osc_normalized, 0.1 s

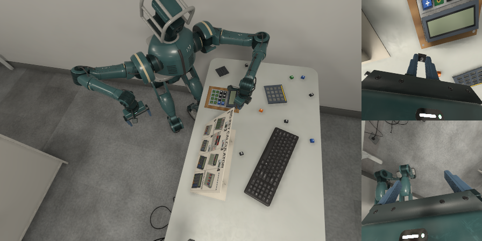R 277 -365 186, 0 0 -100, 0 -100 0, 110. L 472 196 86, 1 0 -100, -29 96 0, 19. Base. Camera 895 -316 1134, -45 13 -88, 49 87 -12

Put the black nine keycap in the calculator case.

[0.000, 0.000, 0.000, 0.000, 0.000, 0.000, -1.00, -0.055, -0.012, 0.011, 0.002, -0.005, -0.270, 0.70, 0.000, 0.000, 0.000]
